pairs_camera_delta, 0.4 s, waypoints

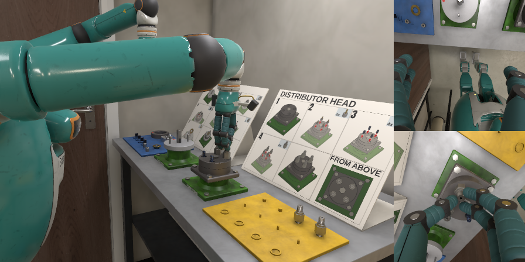R 80 35 811, -3 97 25, -49 20 -85, 3, tips 0 -10 146, 12 13 147, -12 7 147. L -156 -146 934, -2 97 24, 49 22 -85, 126, tips 0 75 145, 12 -74 147, -12 -74 147. Base. Camera 355, 2 -97 -23

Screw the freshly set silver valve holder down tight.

R: position x=+1 y=+0 z=+0 rotation rx=-0.2 ry=+11.7 rz=+2.8 grip=-3 thumb thumb_x=+0 thumb_y=+8 thumb_z=-3 index index_x=+0 index_y=-9 index_z=-3 middle middle_x=+0 middle_y=-2 middle_z=-2 | L: position x=+0 y=+0 z=+0
